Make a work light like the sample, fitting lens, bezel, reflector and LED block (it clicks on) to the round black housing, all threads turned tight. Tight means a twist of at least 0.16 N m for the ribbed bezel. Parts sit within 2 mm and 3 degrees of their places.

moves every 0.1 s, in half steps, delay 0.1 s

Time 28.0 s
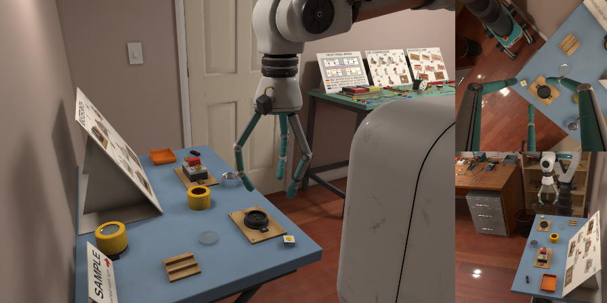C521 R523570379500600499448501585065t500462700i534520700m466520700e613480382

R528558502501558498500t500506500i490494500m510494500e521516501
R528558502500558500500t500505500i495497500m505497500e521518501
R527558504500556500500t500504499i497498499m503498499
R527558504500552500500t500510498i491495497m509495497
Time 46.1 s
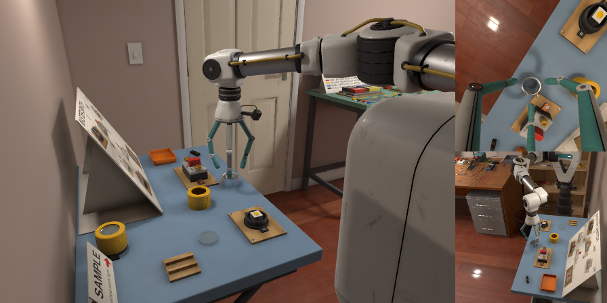C521 R501592451500600500412500452069t500459700i535520699m465521699e571509390

hold
R500506496t500503500i498498500m502499500
R500514496t500504499i495497499m505497499
R500528496t500502500i498499500m502499500
R500534496t500504500i496498500m504497500
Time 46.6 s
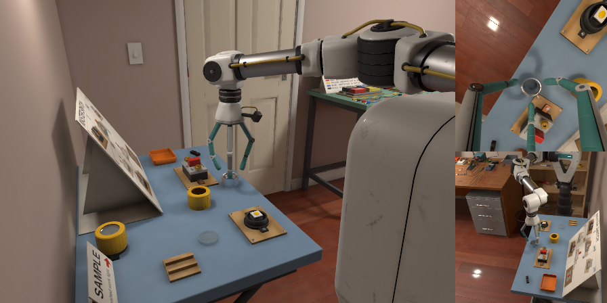C521 R501595451500600500412500452061t500463699i532518699m468519699e571510390

R499532497t500499501i501501501m499500501
R499522497500500500500t500499500
Rt500498500
Rm499501500
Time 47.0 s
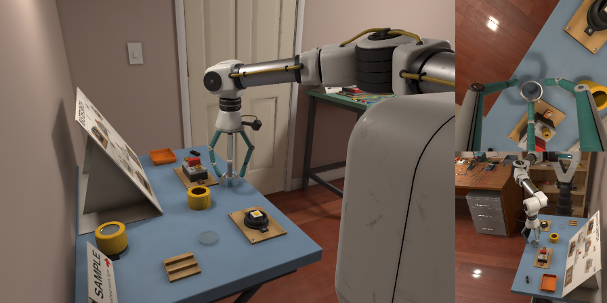C521 R501600450500600500412500452062t500462700i532519700m468518700e571513390

hold
Rt500505500i495497500m505497500
Rm505497500
Rt500505500
Rt500505500i495497500m505497500
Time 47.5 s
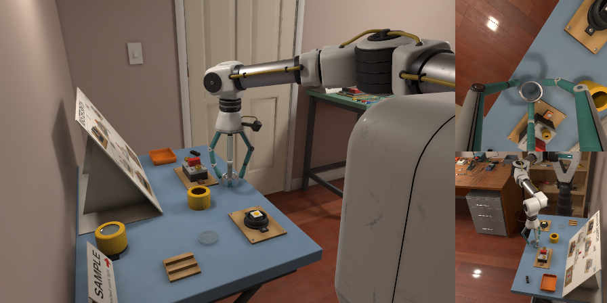C521 R501600450500600500412500452053t500466700i528517700m471516700e571513390

Rt500505500i495497500m505497500
Rt500505500i495497500m505497500
Rt500502499i497498499m503498499
Rt500506498i492495497m508495497
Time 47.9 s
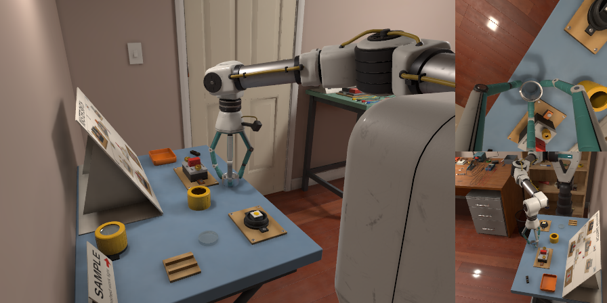C521 R501600450500600500412500452047t500470700i525515700m474515700e571513390

Rt500510497i487492496m514492496
Rt500512497i485492495m515491495
Ri486492496
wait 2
R499486497
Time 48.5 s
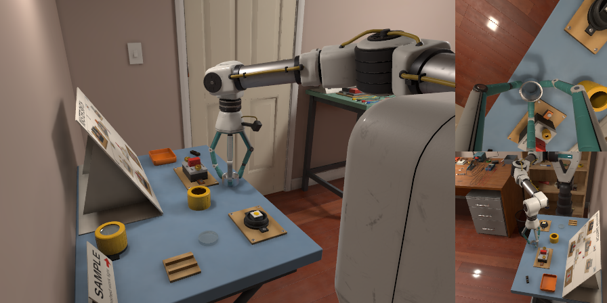C521 R501600450500600500412500452044t500471699i524514699m475514699e571513390

R500472496e494484499
R501448489
R504430478
R510422456
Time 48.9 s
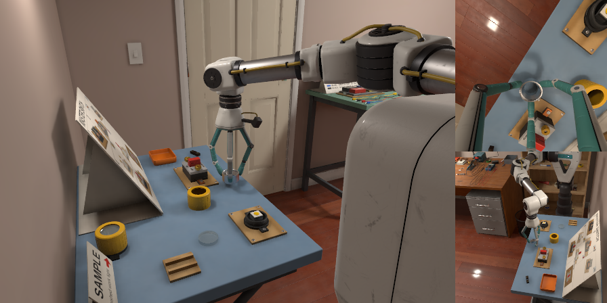C521 R502594450500600500412500452044t500471699i524514699m475514699e573508390

R519428432e564446502
R527452407e580450500
R531474389
R533490380
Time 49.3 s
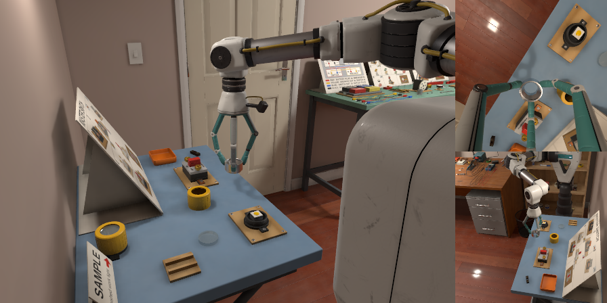C521 R505584438500600501412500452044t500471699i524514699m475514699e587498390

R532496378
R534496379e566476492
R531498380e559472488
R529502388
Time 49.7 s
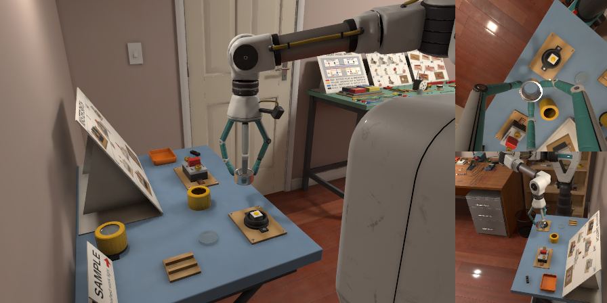C521 R511583417499600501412500452044t500471699i524514699m475514699e600494389

R526510404
R519524433
R511536459
R502536481
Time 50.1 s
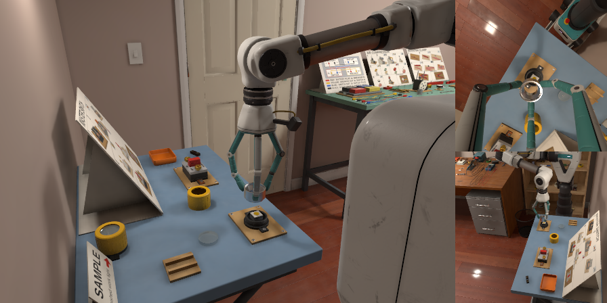C521 R516586401500600501412500452044t500471699i524514699m475514699e605493388

R499526493
R497514496
hold
hold
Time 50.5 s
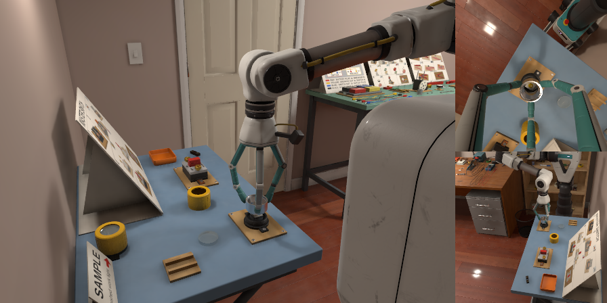C521 R516590400500600500412500452044t500471699i524514699m475514699e605496389

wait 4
R501500498
R501506498501500503500
R501510498
R499512497
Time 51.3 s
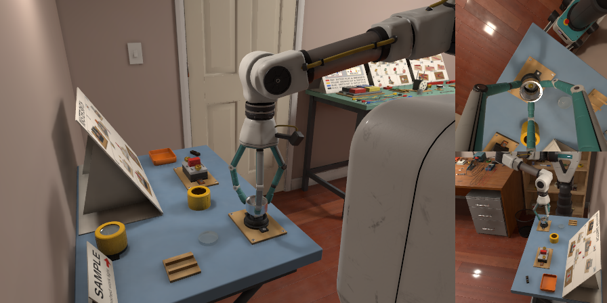C521 R516591400499600500412499452044t500471699i524514699m475514699e605496389

R499512497i486493496m514490496
R497514496
R499514497e496504503
R499512497
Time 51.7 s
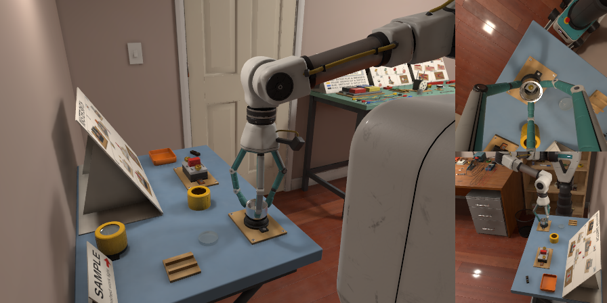C521 R516594400498600500412499452044t500471699i524514699m475514699e605498389

R499506497
hold
hold
hold
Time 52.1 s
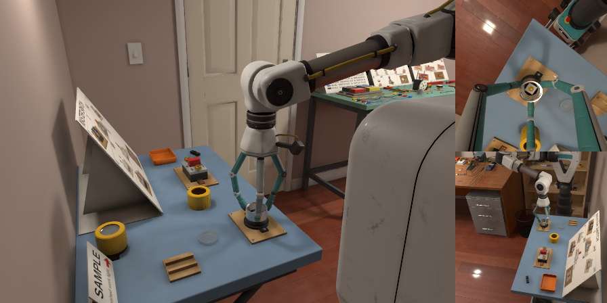C521 R516595400498600500412499452044t500471699i524515699m475514699e605498389

Rt500505499i493496498m507495498
Rt500501500i500500501m501500500
Rt500499500i501501500m499500500
Rt500498500i501501500m499501500
Rt500498500i502501500m498501500
Rt500497500i502501500m498501500
Rt500495500i505503500m496503500
Rt500496500i505502500
hold
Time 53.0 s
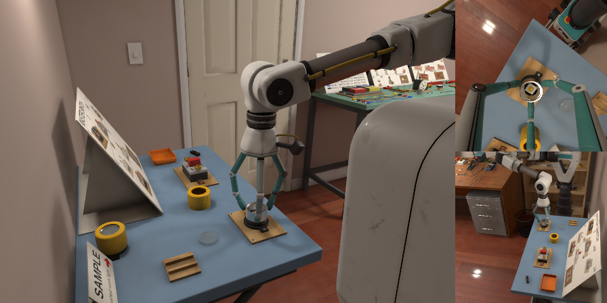C521 R516595400498600500412499452056t500465699i529518700m470517700e605498389

hold
R499492497
R499482497
R495462496500498500500
